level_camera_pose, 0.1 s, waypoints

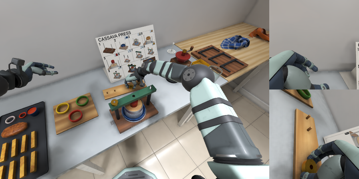R -24 576 499, 1 100 -2, -94 1 33, 24, tips 13 20 104, 20 55 105, 6 57 105, -8 34 52. L -356 335 388, 61 57 54, 66 1 -75, 20, tips 13 -17 105, 13 -62 106, 6 -36 62, -8 -34 55. Base. Head -5 50. Camera 606, 0 77 64, 100 0 0
R494644375501600498406501533024t500500500i500500500m500500500r500500500 L411584347561557554566501425020t500500500i500500500m500500500r500500500 B500500500 E500500

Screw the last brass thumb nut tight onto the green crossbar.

R495631372501600499406501533010t501513497i499494499m500493498r500500497 Li501500500m500500499r500500499 E501500
